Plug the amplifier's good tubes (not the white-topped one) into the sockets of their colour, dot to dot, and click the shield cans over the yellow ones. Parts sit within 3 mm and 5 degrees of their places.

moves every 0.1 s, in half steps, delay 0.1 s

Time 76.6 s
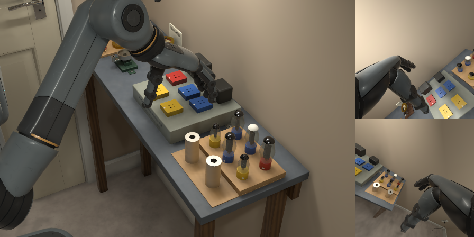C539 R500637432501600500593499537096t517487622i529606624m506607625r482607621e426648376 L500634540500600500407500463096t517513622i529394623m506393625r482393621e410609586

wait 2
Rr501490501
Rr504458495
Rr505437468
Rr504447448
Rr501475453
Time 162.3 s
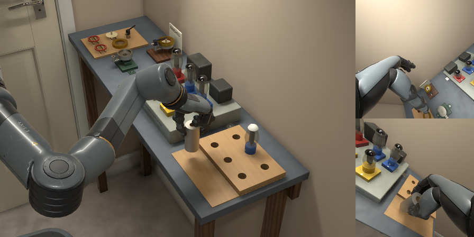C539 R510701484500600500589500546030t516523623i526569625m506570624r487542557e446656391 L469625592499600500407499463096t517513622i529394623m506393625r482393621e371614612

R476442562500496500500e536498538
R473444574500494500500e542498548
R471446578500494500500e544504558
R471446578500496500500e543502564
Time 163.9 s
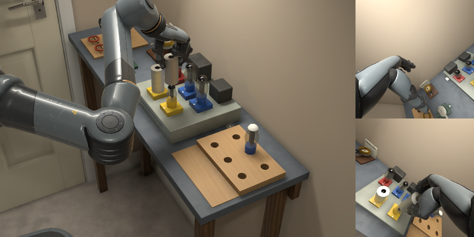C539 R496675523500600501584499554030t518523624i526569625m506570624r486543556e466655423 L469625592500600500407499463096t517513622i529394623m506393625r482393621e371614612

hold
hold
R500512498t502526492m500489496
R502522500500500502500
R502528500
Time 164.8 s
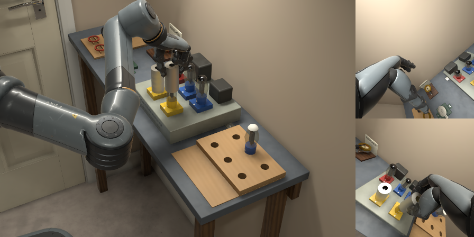C539 R496683523499600501584500554030t518523623i526569625m506570624r486543556e465658422 L469625592500600500407499463096t517513622i529394623m506393625r482393621e371614612

R500546500
R500542498
R500536498
R500530500
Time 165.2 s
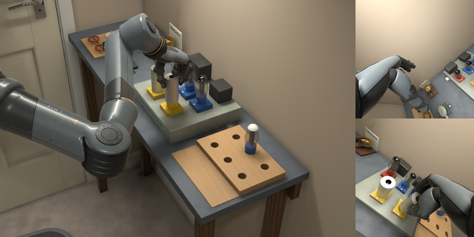C539 R496692523499600500584500554030t518523623i526569625m506570624r486543556e463663421 L469625592500600500407499463096t517513622i529394623m506393625r482393621e371614612

R498524500e498504498
R498514500
hold
hold
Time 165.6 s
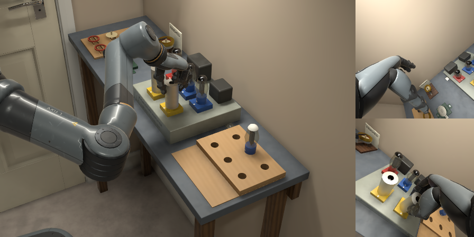C539 R496697523500600501584500554030t518523623i526569625m506569624r486543556e463664420 L469625592500600500407500463096t517513622i529394623m506393625r482393621e371614612

hold
R500504500t502525492
R500502500t501519495i499490497m500492497
Rt500507499i500497499m500497499
Rt501500500i500501500m500501500
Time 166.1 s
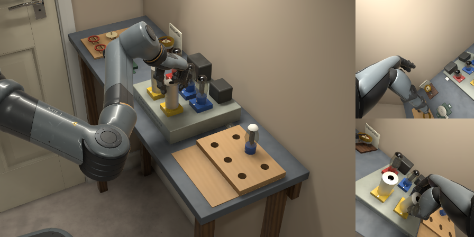C539 R496697523500600501584500554030t517522623i526569625m506570624r486543556e463664420 L469625592500600500407500463096t517513622i529394623m506393625r482393621e371614612

Rt501499500i500501500m500501500
Rt501499500i500502500m500502500
R500500500t500498500i500502500m500502500
Rt500496500i501505500m500505500r500499502
Rt499496500r500499505
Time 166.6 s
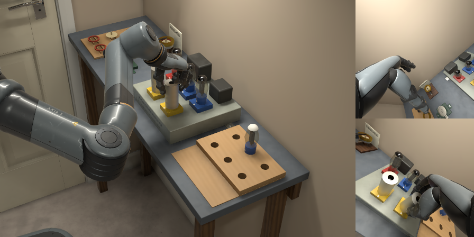C539 R496697523499600500584500554036t518520623i526572624m506572624r486543556e463664420 L469625592500600500407499463096t517513622i529394623m506393625r482393621e371614612

Rt499498500r500499505
Rr500499505
Rt500501500r500499505
Rr500499505
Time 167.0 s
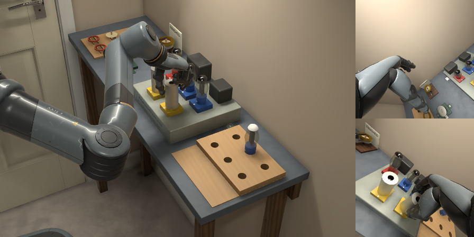C539 R496697523499600500584500554043t517516623i526576625m506576624r487542561e463664420 L469625592500600500407499463096t517513622i529394623m506393625r482393621e371614612

hold
hold
R500476498
R498454498
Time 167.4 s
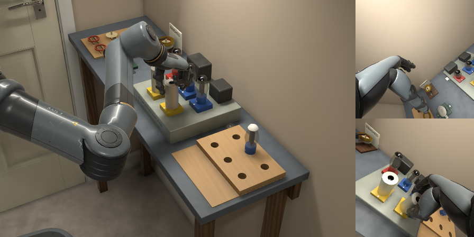C539 R496697523499600501584500554042t517517623i526576625m506576624r487541566e463664420 L469625592500600500407499463096t517513622i529394623m506393625r482393621e371614612

R490450494498500498500
R480462486
R472484482
R468506478
